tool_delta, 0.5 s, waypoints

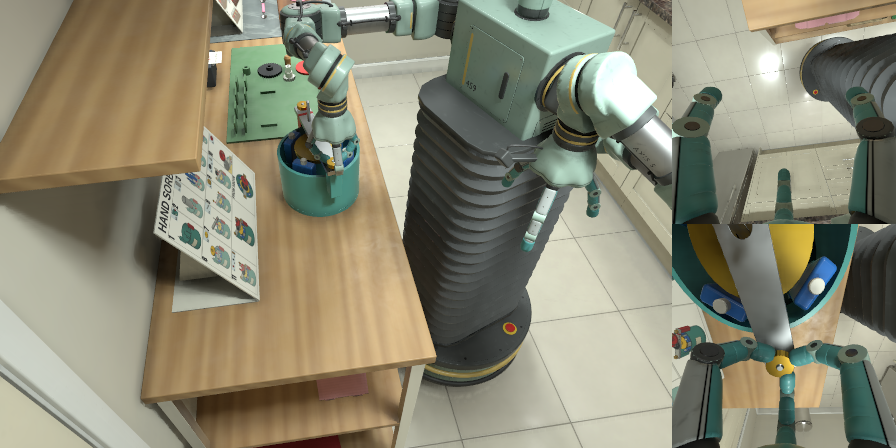R -21 728 823, 1 100 1, 92 0 -38, 20, tips 0 -19 131, 11 8 130, -16 14 131. L 327 592 545, 0 100 0, -48 0 88, 142, tips 0 82 147, 71 -41 147, -71 -41 147. Base. Camera 1780, -2 75 66, 100 3 0

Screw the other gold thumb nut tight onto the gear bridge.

R495498498500499569485t500519485i481489482m518476480 L501500500500500500500t500500500i500500500m500500500 B500500500
